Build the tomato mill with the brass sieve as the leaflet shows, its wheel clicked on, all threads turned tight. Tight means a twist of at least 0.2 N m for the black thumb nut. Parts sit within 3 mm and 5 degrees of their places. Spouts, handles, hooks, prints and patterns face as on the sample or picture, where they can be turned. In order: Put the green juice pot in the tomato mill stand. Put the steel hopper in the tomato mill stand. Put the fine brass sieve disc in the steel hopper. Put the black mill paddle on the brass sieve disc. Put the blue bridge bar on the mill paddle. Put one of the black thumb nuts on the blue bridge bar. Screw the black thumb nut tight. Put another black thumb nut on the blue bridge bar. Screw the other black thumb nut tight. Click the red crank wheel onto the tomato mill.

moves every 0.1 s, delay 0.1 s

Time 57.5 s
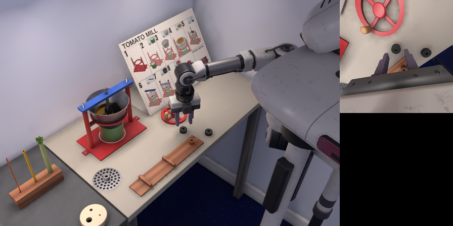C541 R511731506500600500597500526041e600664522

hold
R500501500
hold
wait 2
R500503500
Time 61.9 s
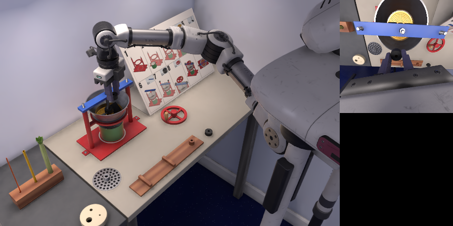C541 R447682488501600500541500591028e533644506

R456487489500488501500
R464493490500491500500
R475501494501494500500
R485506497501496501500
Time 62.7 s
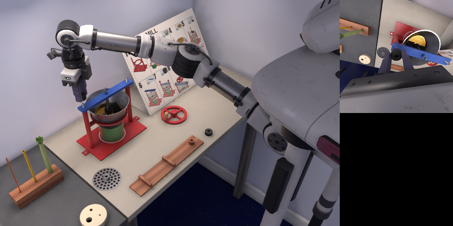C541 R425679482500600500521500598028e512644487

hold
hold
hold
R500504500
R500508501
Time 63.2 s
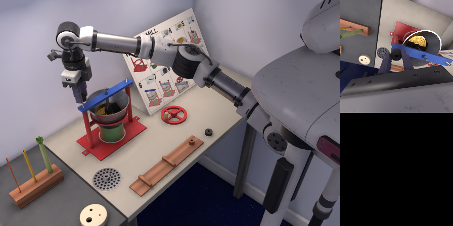C541 R425680482500600500521500598028e512644487

R500510501
R500509501
R500509500
R500509500
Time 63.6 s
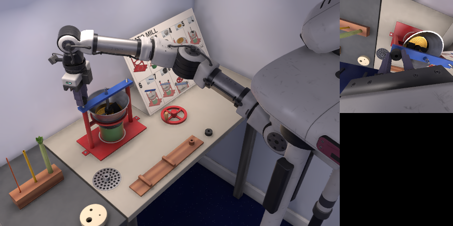C541 R425684482500600500521500598028e513646488

R500508500
R500506500
R500504500
hold
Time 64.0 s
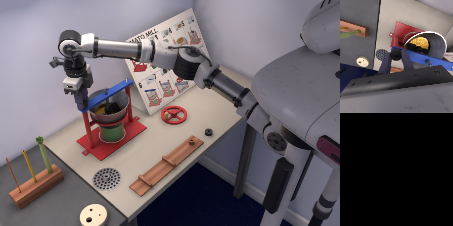C541 R425687482500600500521500598028e513647489

hold
R500501500500522500500
R500501500500545500500
R500501500500555500500
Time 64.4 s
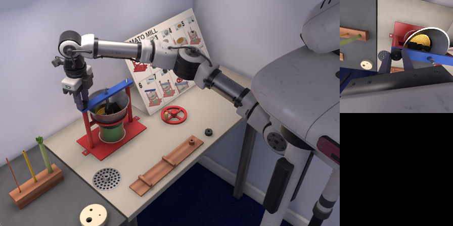C541 R425687482500600500541500591028e513647489

R500501501500555500500
R500500501500555500500
R500500501500556500500
R500500501501556500500
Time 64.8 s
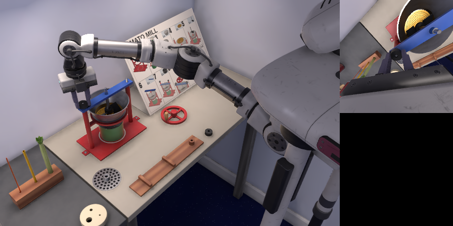C541 R425687482500600500594500534028e513646489

R500500501501556500500
R501500501500555500500
R501500501500555500500
R501500501501556500500
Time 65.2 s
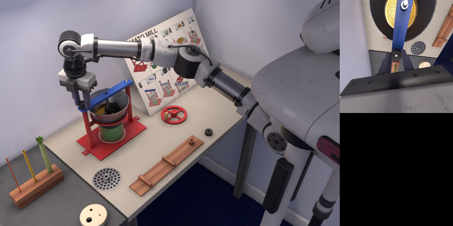C541 R424687482500600500585500447028e513645489

R501500500501556500500
R501500500500555500500
R501500501500555500500
R501500501501556500500
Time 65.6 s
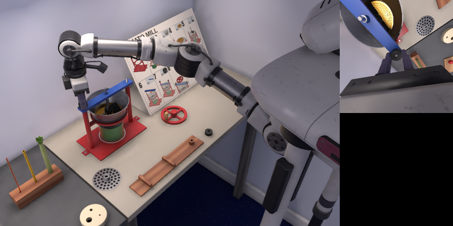C541 R424687482500600500530500405028e514644489

R501500500501556500500
R501500500500555500500
R501500500500555500500
R501500500501556500500
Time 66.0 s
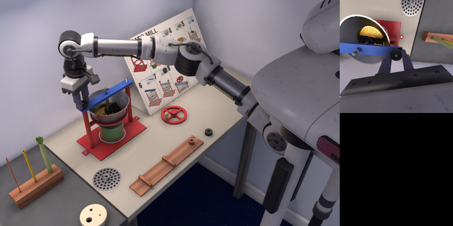C541 R424687482500600500452500412028e514643488

R501499500500556500500
R501499500500555500500
R501499500500555500500
R500499500500556500500
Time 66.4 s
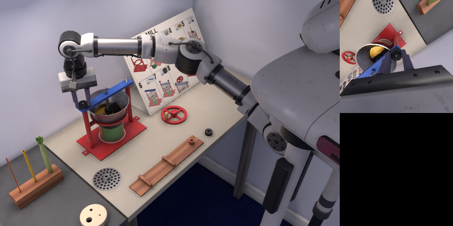C541 R425687482500600500401500484028e514640488

R500499500500556500500
R500499500500555500500
R500499500500555500500
R500499500500556500500
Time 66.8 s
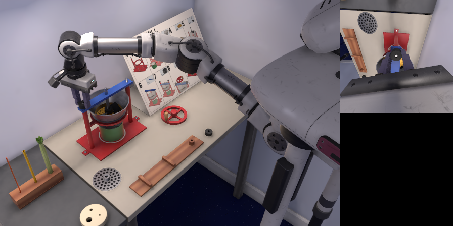C541 R425688482500600500415500552028e514639487

R500499500500552500500
R500499500500533500500
R500499500500513500500
hold
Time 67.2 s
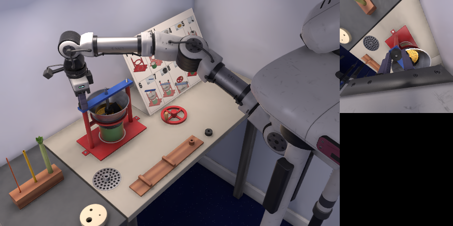C541 R425688482501600500459500591028e515638486

hold
R500499500500501500511
R500499500500499500500
R500499500500479500500
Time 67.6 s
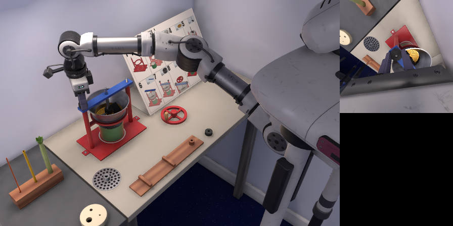C541 R425688482501600500460500592028e515637486

R500499500500457500500
R500499500500446500500
R500500500500444500500
R500501500500443500500
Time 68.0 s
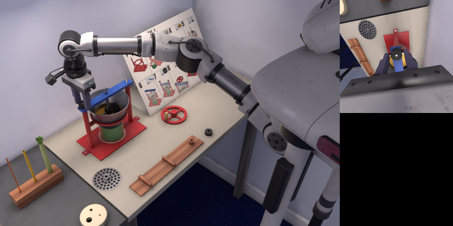C541 R425687482500600500410500544039e514639487

R500500500500443500500
R501500500500443500500
R500500500500443500500
R500501500500443500500
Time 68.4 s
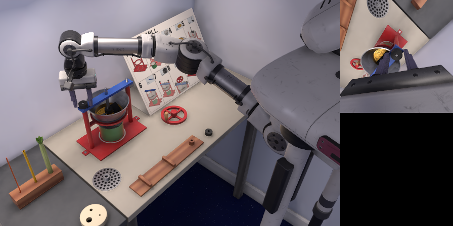C541 R425687482500600500407500463039e514641488

R500500500501443500500
R500500500501443500500
R500500500500443500500
R500501500500443499500
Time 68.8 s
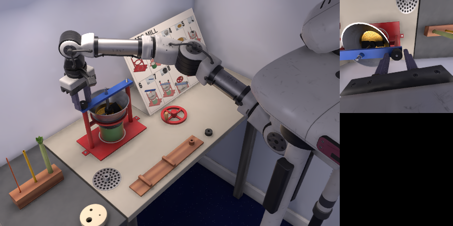C541 R425687482500600501465501406039e514643489

R500500500500443499500
R500500499500443500500
R500500500500444500500
R500500500500444500500
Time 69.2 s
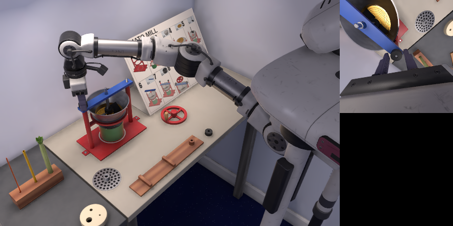C541 R425687482500600501545501411039e514644489

R500500500500443500500
R500500500500443500500
R500500500500443499500
R500500500500443499500
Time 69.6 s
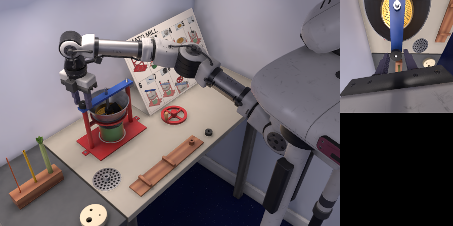C541 R425687482500600501593500463039e514645489

R500500500500443500500
R500500500500443500500
R500500500500443500500
R500500500500443499500
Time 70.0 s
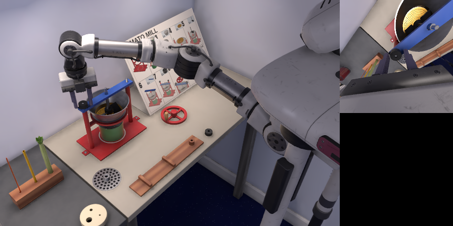C541 R425687482500600501585500553039e513647489

R500501500500443499500
R500500500500443500500
R500500500500447500461
R500500500500465500500
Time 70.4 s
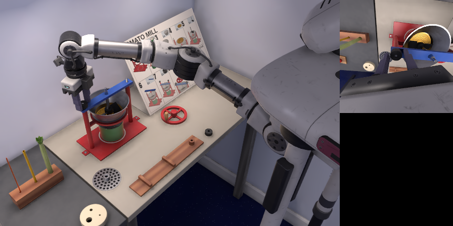C541 R425687482500600501520499598039e513648490

R500500500500488500500
R500500500500519500500
R500500500500543500500
R500500501500554500500
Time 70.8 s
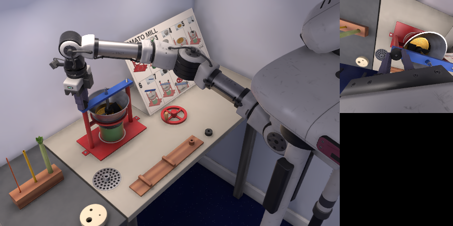C541 R425687482500600500538500593028e513647489

R500500501500557500500
R500500501500557500500
R500500501500557500500
R500500501500557500500
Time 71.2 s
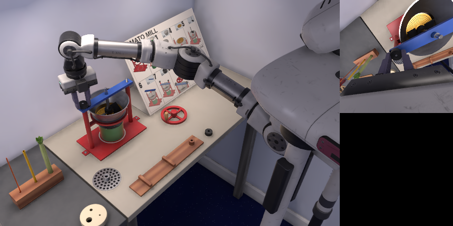C541 R425687482500600500593500536028e513647489

R500500501500557500500
R501500501501557500500
R501500502501557500500
R501500502500557500500
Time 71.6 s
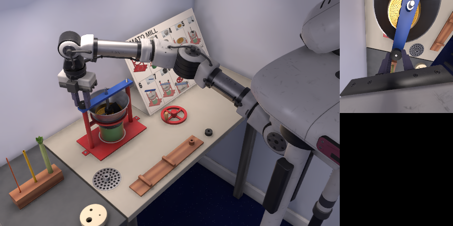C541 R424688482500600500589500455028e513645489

R501500501500557500500
R502500501501557500500
R502500501501557500500
R502500501501557500500
